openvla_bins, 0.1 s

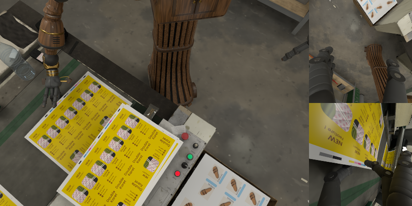R -518 0 1309, 3 97 23, 3 23 -97, 19, tips 0 -19 145, 23 97 134, 0 17 146, -23 103 129. L 576 -184 951, 0 36 93, -99 14 -6, 126, tips 0 76 145, 23 -74 147, 0 -74 147, -23 -74 147. Camera 1258, 0 -36 -93

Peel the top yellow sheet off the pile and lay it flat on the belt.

124 123 129 128 128 128 43 128 128 128 128 128 128 128 129 127 128 128 128 128 128 128 128 128 128 255 128 128 128 128 128 128 128 128 128 128 128 128
